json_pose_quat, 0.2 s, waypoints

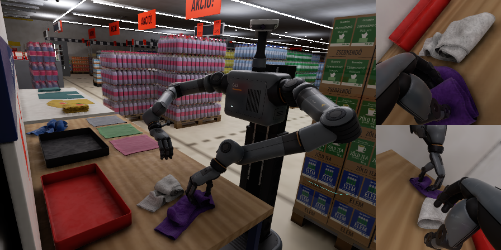R 507 -126 102, 7 33 -94, 18 92 34, 50, tips 17 13 123, 27 80 125, 6 80 125, -16 80 121. L 516 123 26, 0 0 -100, -91 42 0, 37, tips 16 -19 123, 26 -73 125, 6 -73 124, -15 -73 121. Base. Camera 1026 654 537, -61 -74 -29, -78 63 4
{"right": {"position": [0.507, -0.126, 0.102], "rotation": [0.017, 0.096, 0.981, 0.170], "gripper": 0.050, "thumb": [0.017, 0.013, 0.123], "index": [0.027, 0.080, 0.125], "middle": [0.006, 0.080, 0.125], "ring": [-0.016, 0.080, 0.121]}, "left": {"position": [0.516, 0.123, 0.026], "rotation": [0.001, 0.537, -0.844, -0.001], "gripper": 0.037, "thumb": [0.016, -0.019, 0.123], "index": [0.026, -0.073, 0.125], "middle": [0.006, -0.073, 0.124], "ring": [-0.015, -0.073, 0.121]}, "base": [0.000, 0.000, 0.000]}

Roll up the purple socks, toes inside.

{"right": {"position": [0.507, -0.126, 0.101], "index": [0.026, 0.080, 0.125], "ring": [-0.015, 0.080, 0.121]}, "left": {"position": [0.514, 0.124, 0.034], "gripper": 0.044, "thumb": [0.017, -0.013, 0.123], "index": [0.026, -0.076, 0.125], "middle": [0.006, -0.076, 0.124], "ring": [-0.015, -0.077, 0.121]}}
